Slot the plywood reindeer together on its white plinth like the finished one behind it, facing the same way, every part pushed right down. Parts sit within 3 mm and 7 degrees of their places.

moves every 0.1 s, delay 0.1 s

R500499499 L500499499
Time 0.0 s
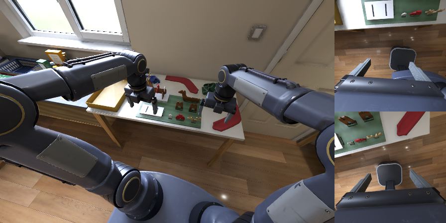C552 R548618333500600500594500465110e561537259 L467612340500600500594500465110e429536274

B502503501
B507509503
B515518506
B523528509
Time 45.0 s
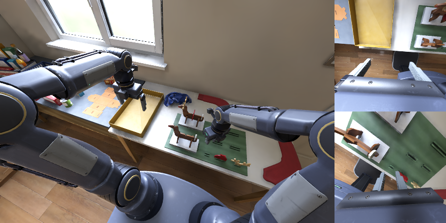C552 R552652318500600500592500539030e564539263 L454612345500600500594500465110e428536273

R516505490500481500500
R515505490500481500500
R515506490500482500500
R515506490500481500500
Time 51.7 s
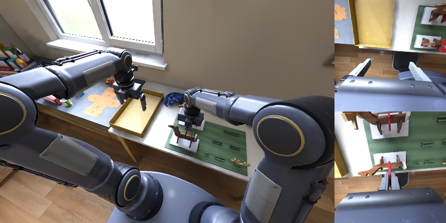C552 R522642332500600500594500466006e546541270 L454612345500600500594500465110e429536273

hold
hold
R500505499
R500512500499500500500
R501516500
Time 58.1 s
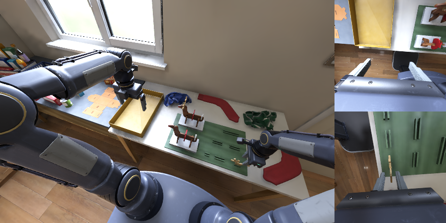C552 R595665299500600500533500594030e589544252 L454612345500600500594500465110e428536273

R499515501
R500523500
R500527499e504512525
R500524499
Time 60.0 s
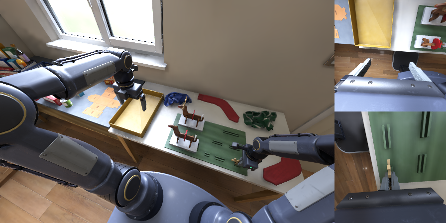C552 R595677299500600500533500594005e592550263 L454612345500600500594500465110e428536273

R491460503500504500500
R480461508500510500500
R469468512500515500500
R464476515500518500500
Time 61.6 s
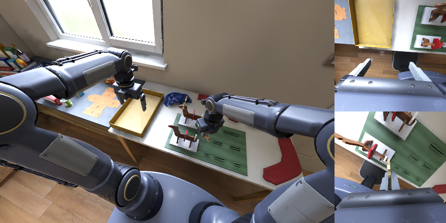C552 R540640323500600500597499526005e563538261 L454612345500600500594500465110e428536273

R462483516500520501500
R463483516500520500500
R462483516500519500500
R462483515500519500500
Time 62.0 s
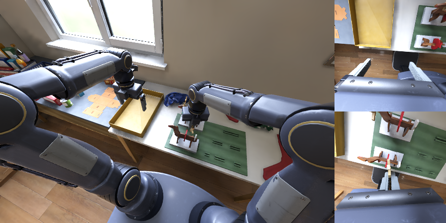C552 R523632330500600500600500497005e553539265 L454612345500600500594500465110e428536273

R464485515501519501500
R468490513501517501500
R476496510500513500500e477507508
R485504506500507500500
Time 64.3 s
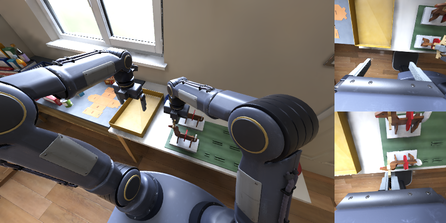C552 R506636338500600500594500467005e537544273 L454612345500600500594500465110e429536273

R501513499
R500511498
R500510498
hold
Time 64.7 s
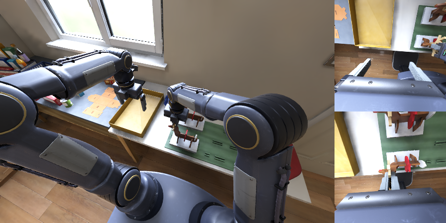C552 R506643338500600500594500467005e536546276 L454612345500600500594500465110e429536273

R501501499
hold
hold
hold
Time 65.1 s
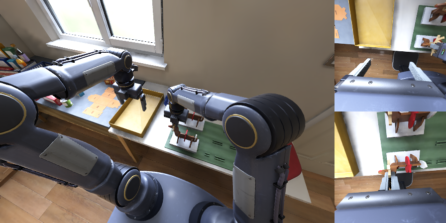C552 R506643338500600500594500467005e536546276 L454612345500600500594500465110e429536273

hold
hold
hold
R501500499500500500512
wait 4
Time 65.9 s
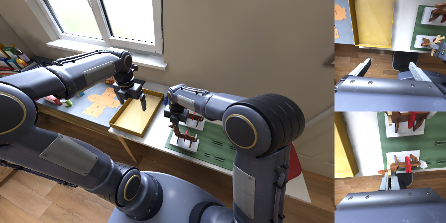C552 R506643338500600500594500467009e536546276 L454612345500600500594500465110e429536273

R500499499
R500499499501500500505
hold
hold
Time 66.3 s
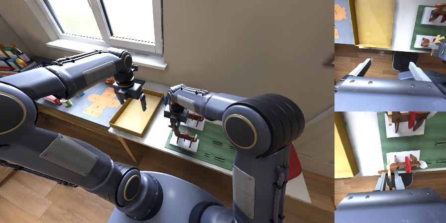C552 R506644338500600501594500467022e536546276 L454612345500600500594500465110e429536273

R500495498
R500490498
R500479499
R501468499500500500537
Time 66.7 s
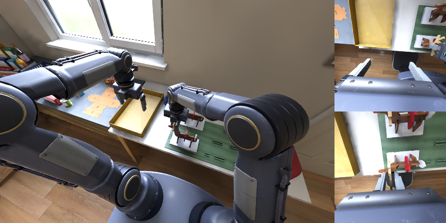C552 R506641338500600501594500467022e536546275 L454612345500600500594500465110e429536273

R504464497
R508468495
R518476489
R529486483
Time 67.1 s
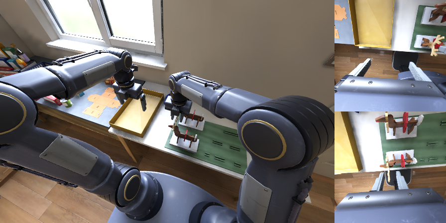C552 R507628337500600501594500467034e539542270 L454612345500600500594500465110e429536273

R537493478
R541495476
R540495477
R537495478
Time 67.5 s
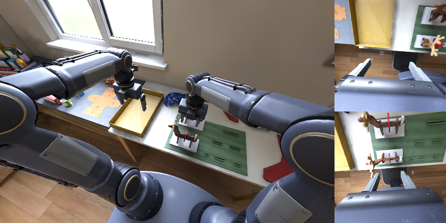C552 R524624328500600501594500467059e550537261 L454612345500600500594500465110e429536273

R527497484499500500500
R517498489
R509499494
R504499497
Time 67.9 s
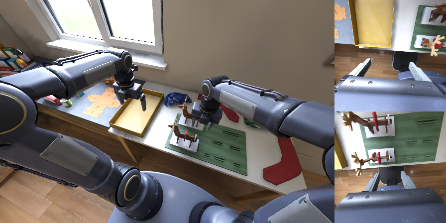C552 R534623322500600500594500467059e557534253 L454612345500600500594500465110e428536273

hold
hold
hold
hold
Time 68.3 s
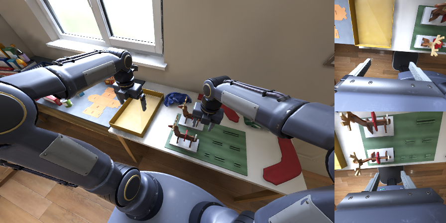C552 R535623322500600500594500467059e558534253 L454612345500600500594500465110e428536273

hold
hold
hold
hold
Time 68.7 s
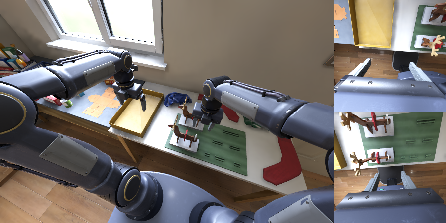C552 R535623322500600500594500467059e558534253 L454612345500600500594500465110e428536273

done
